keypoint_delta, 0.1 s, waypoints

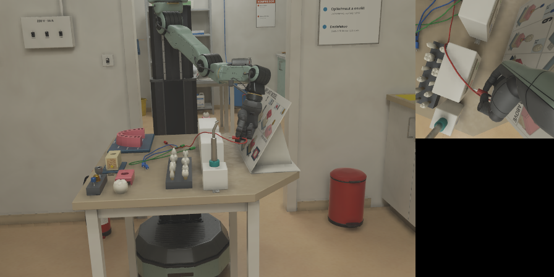R 101 431 1548, -32 61 -72, 1 77 64, 0, tips 23 41 128, 25 66 131, 8 54 75, -13 52 67. Base. Camera 550, -1 26 96, 100 3 0

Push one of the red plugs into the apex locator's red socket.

R501536499498501502499501502t501507497i501494496m500500501r500499500
